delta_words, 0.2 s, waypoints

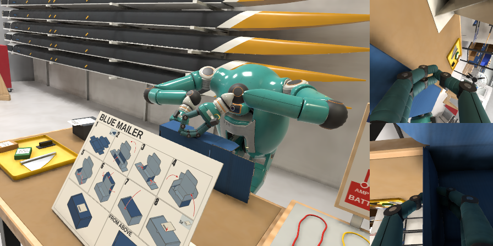R -41 382 954, -42 72 -55, 78 -2 -62, 18, tips 0 -16 144, 12 17 145, -12 21 146. L 25 292 834, -74 67 -2, -67 -73 -12, 0, tips 0 12 143, 12 4 142, -12 5 141. Base. Camera 465, 3 29 96, 99 -10 0

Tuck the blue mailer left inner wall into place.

R left 4 down 2 away 1 tipaway 1 close 17t500518492i500483494m500480494 L down 21 away 1 tipaway 0 open 3t500499500i500488504m500486505 B500500500
